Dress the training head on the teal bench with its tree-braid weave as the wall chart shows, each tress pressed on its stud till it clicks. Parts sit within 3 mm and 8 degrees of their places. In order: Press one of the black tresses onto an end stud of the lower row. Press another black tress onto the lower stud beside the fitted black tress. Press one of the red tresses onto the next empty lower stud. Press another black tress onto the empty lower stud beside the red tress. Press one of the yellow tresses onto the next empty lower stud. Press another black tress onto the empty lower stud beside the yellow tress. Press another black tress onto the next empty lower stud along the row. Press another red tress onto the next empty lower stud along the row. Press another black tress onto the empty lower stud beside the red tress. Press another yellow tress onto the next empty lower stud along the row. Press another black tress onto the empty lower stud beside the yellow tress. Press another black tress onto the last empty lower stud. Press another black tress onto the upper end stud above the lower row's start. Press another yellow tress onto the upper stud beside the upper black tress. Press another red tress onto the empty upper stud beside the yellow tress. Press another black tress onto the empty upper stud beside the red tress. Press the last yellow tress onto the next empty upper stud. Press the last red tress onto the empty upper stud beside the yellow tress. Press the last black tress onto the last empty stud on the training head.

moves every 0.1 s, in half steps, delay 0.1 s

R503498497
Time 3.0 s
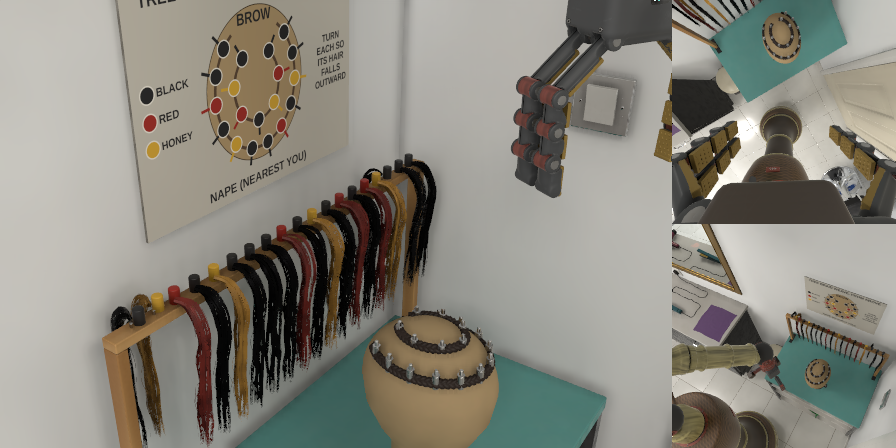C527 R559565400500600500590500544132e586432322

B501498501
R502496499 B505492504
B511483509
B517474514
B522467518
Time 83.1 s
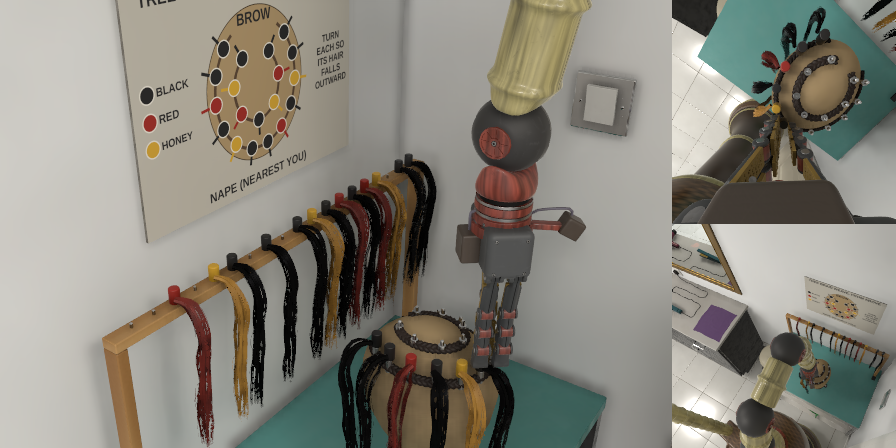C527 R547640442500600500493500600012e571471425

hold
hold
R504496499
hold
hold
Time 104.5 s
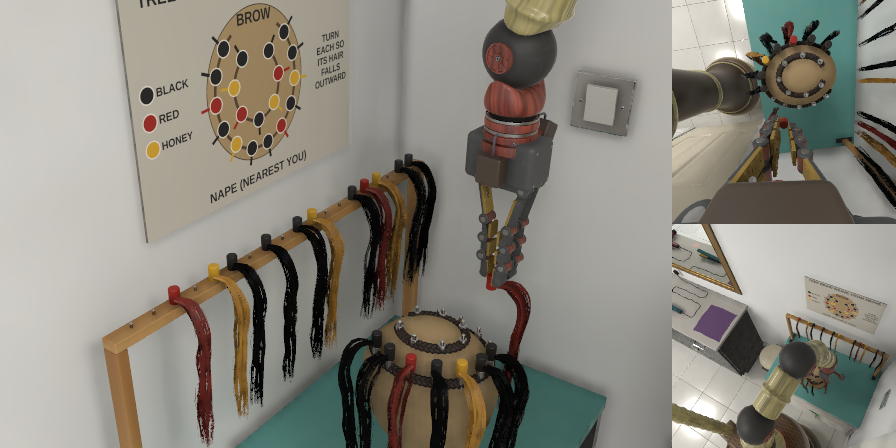C527 R554625462500600501424500565012e585461431

R497546466499488498500
R482542489
R482534497
R490522501500500503500
R499512498
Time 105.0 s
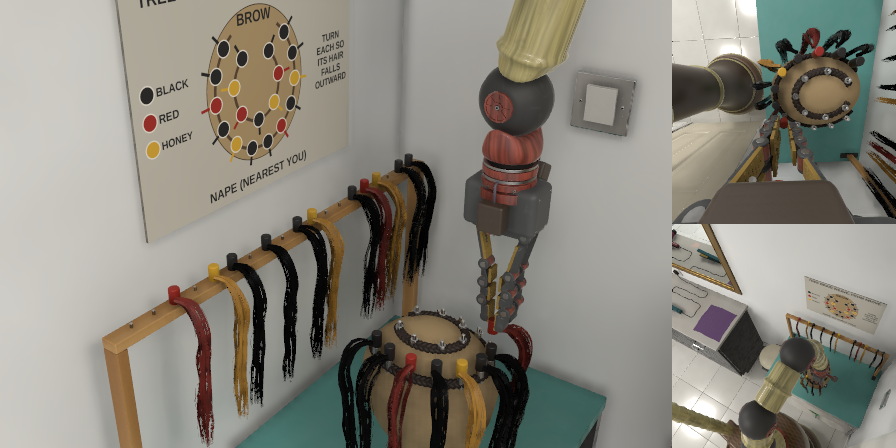C527 R552636456501600500420501560012e579468431

hold
R502500499
hold
R501502502
R501504502
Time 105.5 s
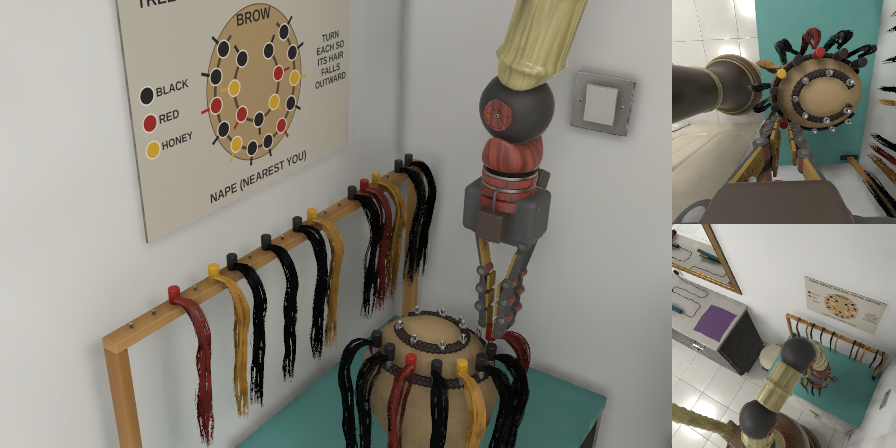C527 R552637456500600500420500560012e578470432

R503508500
hold
hold
hold
hold
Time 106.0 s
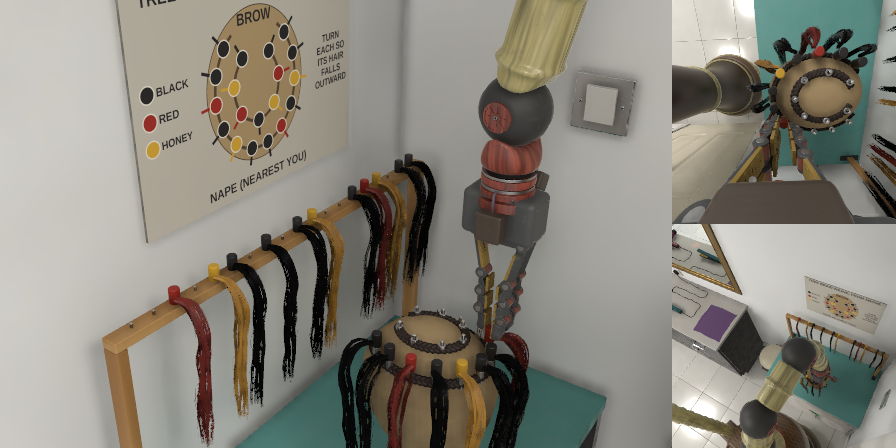C527 R552638456500600500420500560012e577471433

hold
hold
hold
hold
hold
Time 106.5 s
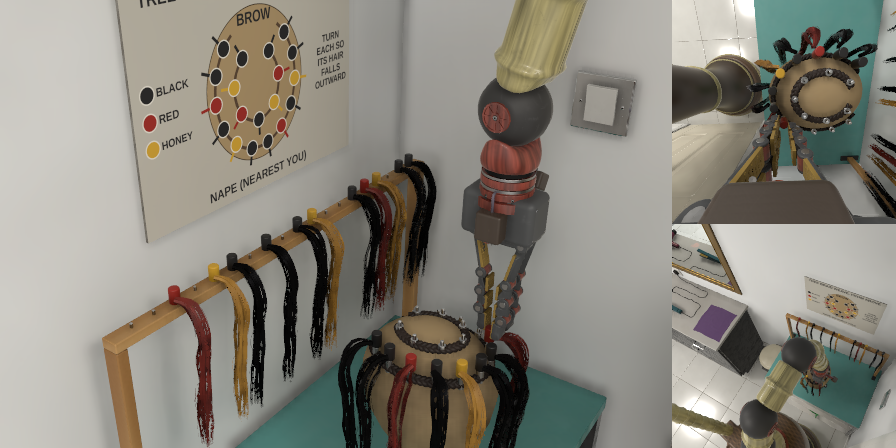C527 R552638456500600500420500560012e577471433

R504502499
R504496499
R506490498
hold
hold
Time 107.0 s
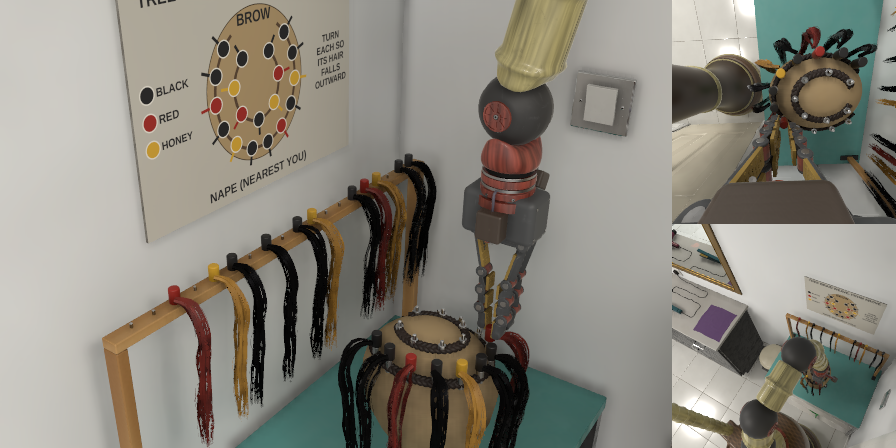C527 R552637456500600500420500560012e578470432

hold
R503500500
R503504500
R502508499
hold
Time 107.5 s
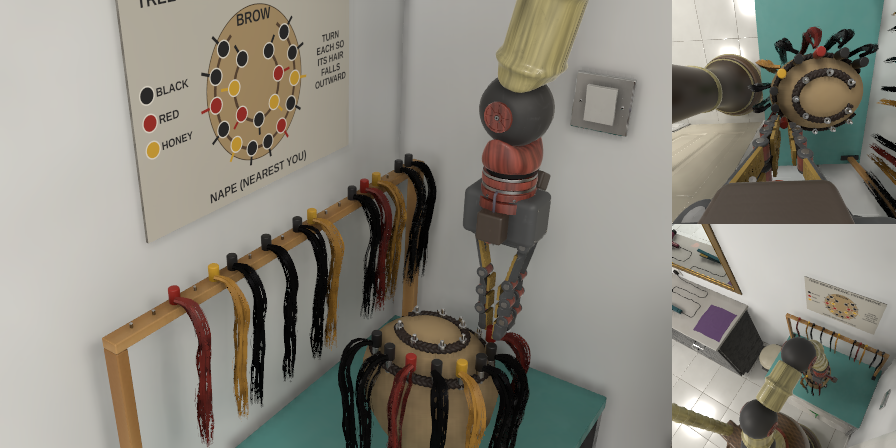C527 R552638456500600500420500560012e577470432

hold
hold
hold
R504504502
R504510502
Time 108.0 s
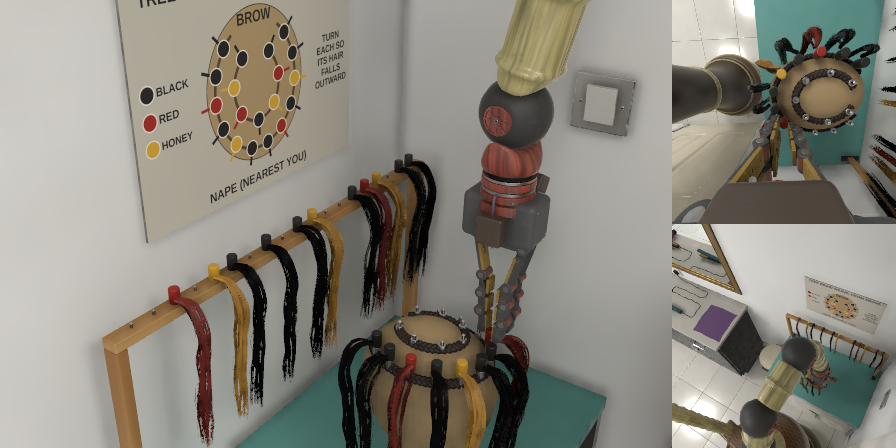C527 R552639455500600500420500560012e577471433

R504512502
R504512502
R504512502
hold
R504504502
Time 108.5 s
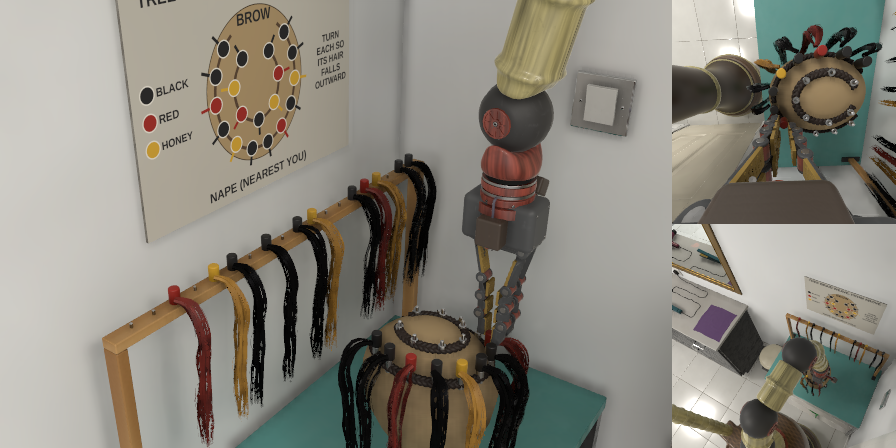C527 R552640456500600500420500560012e576472434

R504498502
R504494502
R504490502
hold
hold
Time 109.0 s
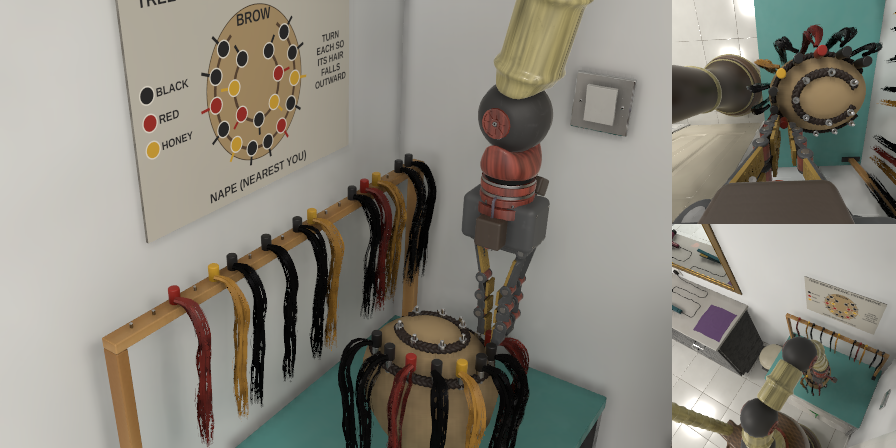C527 R552640456500600500420500560012e577472433

R504496499
hold
hold
hold
R503496500
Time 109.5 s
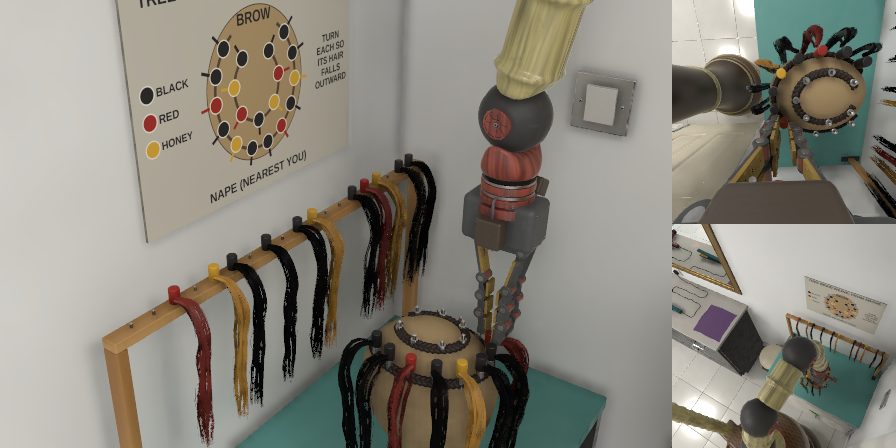C527 R552640456500600500420500560012e577472433

hold
hold
hold
hold
hold
hold
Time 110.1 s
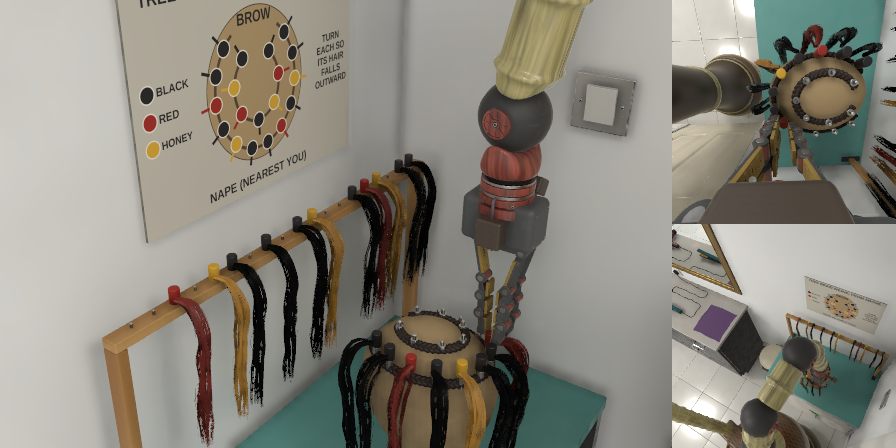C527 R552640456500600500420500560012e577472433

hold
R503496500500500500510
R503496500500500500505
hold
hold
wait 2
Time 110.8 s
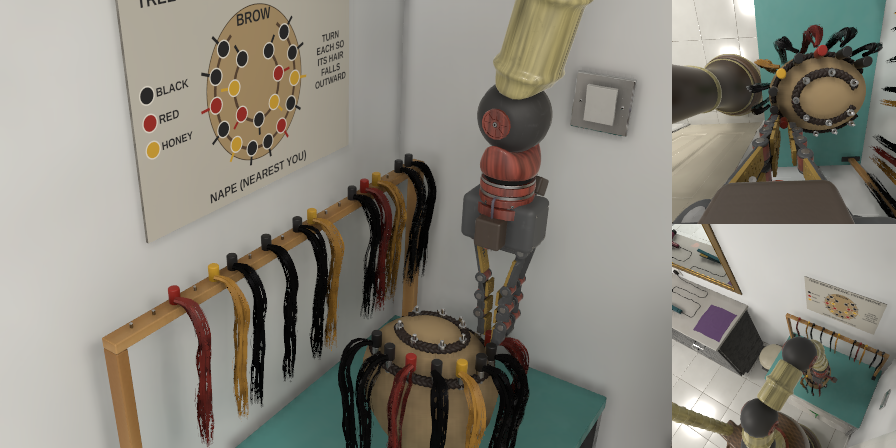C527 R552640456500600500420500560014e577472433

hold
R503490500
R504478502
R504462502
R501452504501504502503
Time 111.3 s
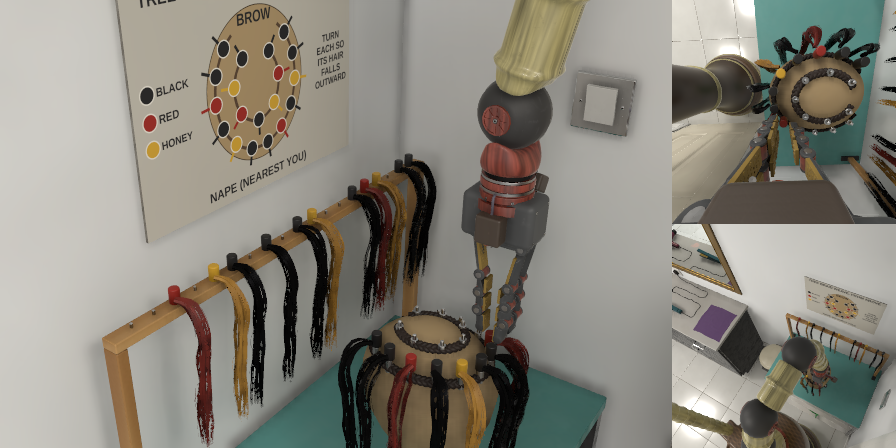C527 R552638456500600500420500560017e577471433

R489440521501518502500
R475436541500534500500
R455444567500552500500
R442458586499564498500
R433464599499578498500
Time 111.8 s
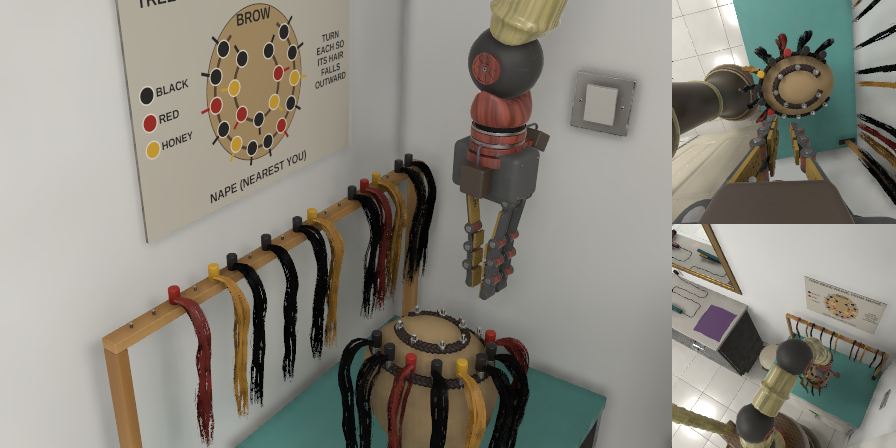C527 R547625463500600501434499575020e582463430

R427462604500586500500
R428460603501592502500
R430460602501592502500
R430460602501588502500
R430464599503582500500
